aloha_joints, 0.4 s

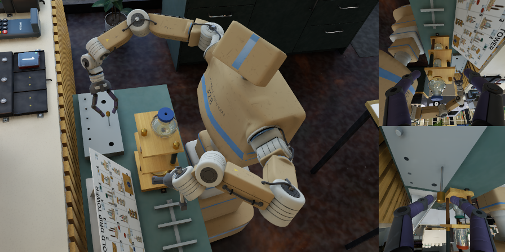R joints 92 36 -123 58 -43 54 -61, 468 -265 102, -9 64 -76, -99 -15 0, 33, tips 0 -25 146, 0 24 146. L joints 144 46 -118 98 -68 57 -32, 368 233 397, -5 -50 -86, 99 -10 0, 90, tips 0 54 146, 0 -53 147. Torso joints 463. Base. Camera 614 665 1436, -29 -47 -83, -93 35 13
[2.515, 0.797, -2.052, 1.710, -1.192, 0.989, -0.566, 0.72, 0.000, 0.054, 0.146, 0.000, -0.053, 0.147, 1.614, 0.636, -2.144, 1.010, -0.745, 0.949, -1.067, 0.26, 0.000, -0.025, 0.146, 0.000, 0.024, 0.146, 0.463, 0.000, 0.000, 0.000]

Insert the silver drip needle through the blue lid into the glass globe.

[2.515, 0.797, -2.052, 1.710, -1.192, 0.989, -0.566, 0.72, 0.000, 0.054, 0.146, 0.000, -0.054, 0.146, 1.607, 0.625, -2.149, 0.989, -0.739, 0.959, -1.070, 0.25, 0.000, -0.023, 0.146, 0.000, 0.022, 0.146, 0.463, 0.000, 0.000, 0.000]
